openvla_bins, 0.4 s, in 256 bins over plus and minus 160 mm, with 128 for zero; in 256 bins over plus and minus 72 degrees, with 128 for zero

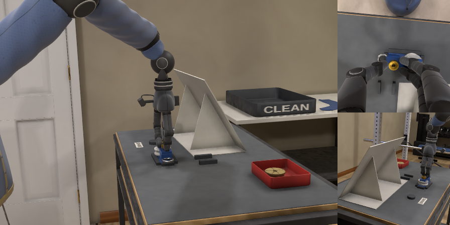R -12 99 1438, 3 98 19, -21 -18 96, 28, tips 0 -26 177, 15 24 178, -15 25 178. Camera 464, -3 -98 -20

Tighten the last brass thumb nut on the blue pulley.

128 128 128 126 54 113 47 128 128 128 128 128 128 128 128 128
